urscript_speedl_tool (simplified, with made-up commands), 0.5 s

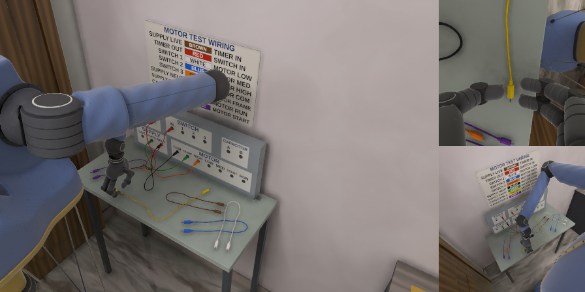R -408 1146 1158, -7 100 4, -57 -1 -82, 22, tips 0 -23 158, 15 22 160, -15 22 160. Camera 1178, 2 61 79, 100 -3 0

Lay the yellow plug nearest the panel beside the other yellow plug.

speedl(in_tool([0.004, -0.004, -0.016, 0.00, 0.00, 0.03]), a=5)
rq_move(217)
set_thumb([0.000, 0.000, 0.000])
set_index([0.000, 0.000, 0.000])
set_middle([0.000, 0.000, 0.000])
